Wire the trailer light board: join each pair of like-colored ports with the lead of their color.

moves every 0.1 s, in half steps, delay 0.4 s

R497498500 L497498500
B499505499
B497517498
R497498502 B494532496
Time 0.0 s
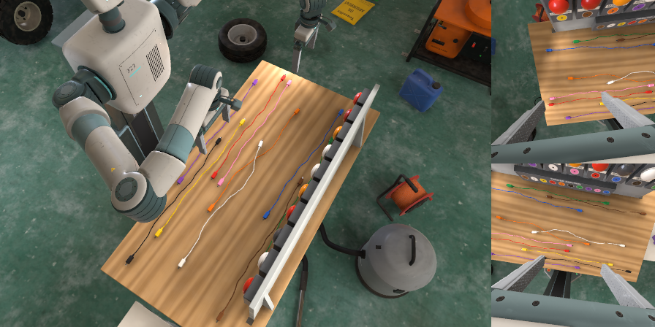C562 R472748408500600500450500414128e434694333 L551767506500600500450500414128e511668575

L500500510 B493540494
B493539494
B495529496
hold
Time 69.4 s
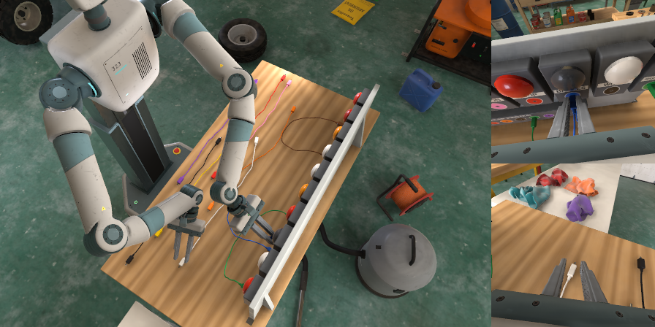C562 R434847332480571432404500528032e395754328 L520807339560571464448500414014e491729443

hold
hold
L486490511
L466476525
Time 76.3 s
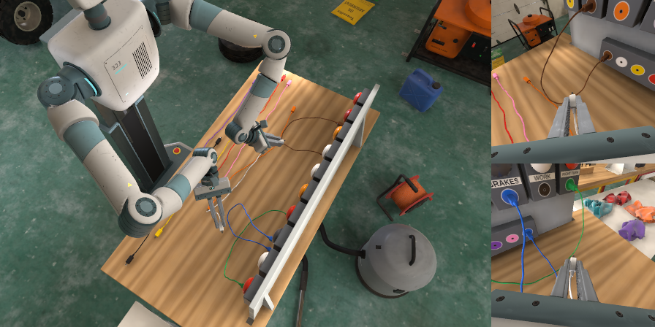C562 R474823359519571432404499472014e424736339 L532834452566571524535499406014e522731492

R599466579499462498500 L547496470499550498500e516498574
R599466579500462500500 L547496470499550498500e514506581
R598464581500462500500 L549496468500550500500e511506581
R598464581502462499500 L552500466500550500500e507516579
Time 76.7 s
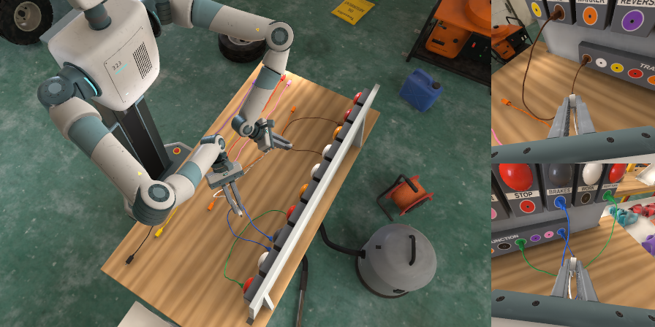C562 R491817371533571438412499452014e433731346 L541833447570571505508500400014e525729499

R597464579502462499500 L558506461500550500500e503524577
R590468574502462499500 L568516453497548500500e498538568
R582468567500466500500 L575524450497542500500e495544548
R569474557500472500500 L571530454497530500500e493546516
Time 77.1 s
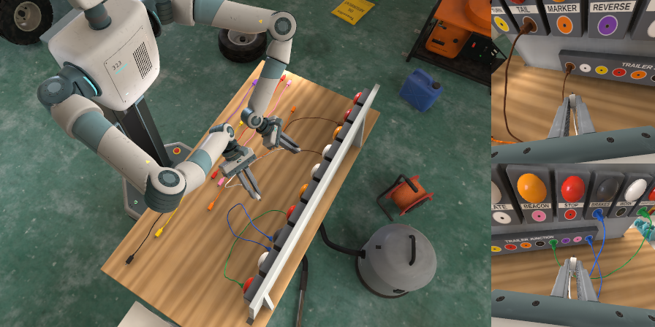C562 R507812384546571446424499435014e441726354 L549833443569571486480500402014e527729512

R553478544500478500500 L560530460
R532486528502486499500 L537520473
hold
hold
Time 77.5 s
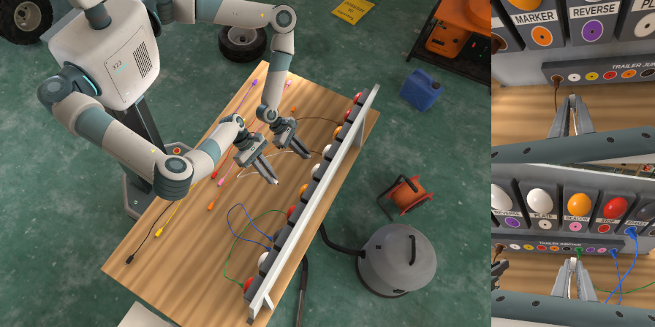C562 R523807397556571457440499420014e446721360 L560836436562571468454500411014e527734523

hold
hold
hold
hold
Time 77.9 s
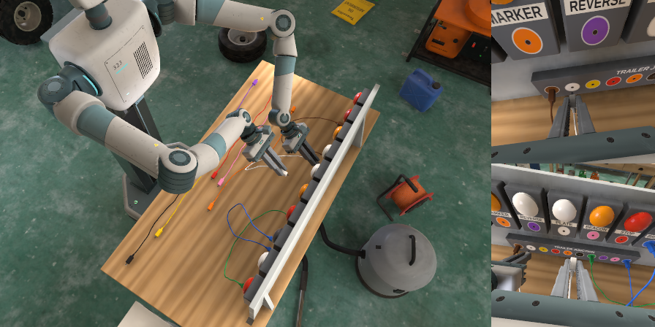C562 R530804403560571463448499415014e448720363 L569840431560571463448499415014e526738522

hold
R495498497 L496498495
hold
R495498497 L495498497
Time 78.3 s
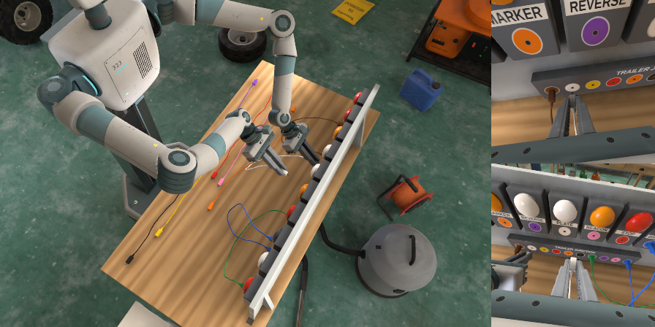C562 R530804403560571463448500415014e448720363 L569840431560571463448499414014e526738522

L496498498
hold
hold
L502496496502500499500
L509496493
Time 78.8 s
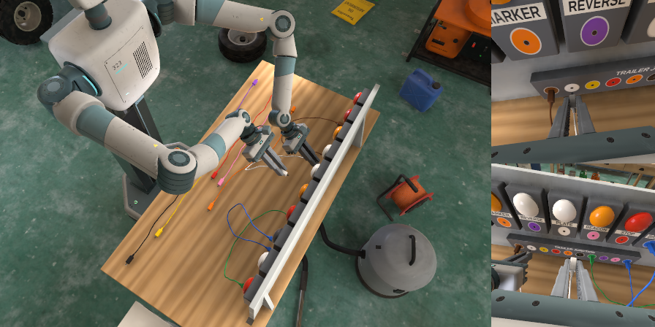C562 R530804403560571463448500415014e448720363 L569840430560571463448499414014e526738522

L514496489
L519496485
L526496482
L531496478
L529496479
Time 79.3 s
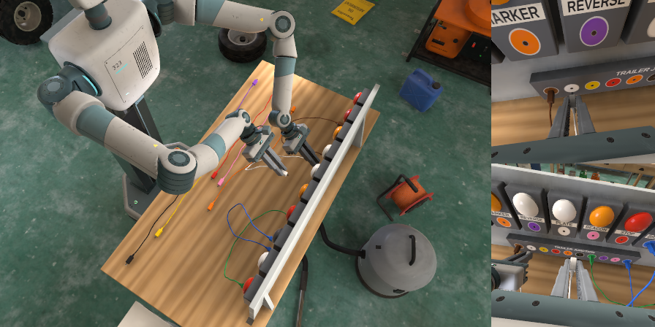C562 R530804403560571463448500415014e448720363 L569840430560571463448499414014e526738521

hold
L518498488500500497500
hold
L508498494
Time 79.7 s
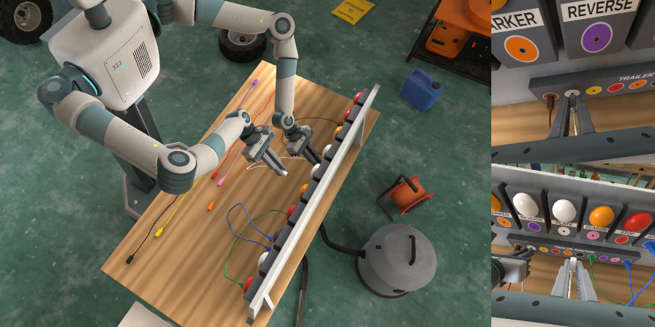C562 R530804403560571463448500415014e448720363 L572840428560571464448500414014e526738518

L500498500
L497496500
L497496500
hold
